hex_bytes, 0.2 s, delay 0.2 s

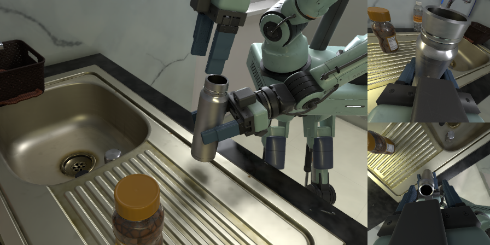R 54 200 469, -13 99 -3, -30 -2 95, 66. L 62 346 460, -92 30 -24, -25 0 97, 59. Camera 1235, 4 59 80, 100 -7 0

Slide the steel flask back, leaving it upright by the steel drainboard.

7FB7FD7FE8008008004B48007FF7FF80080080078E
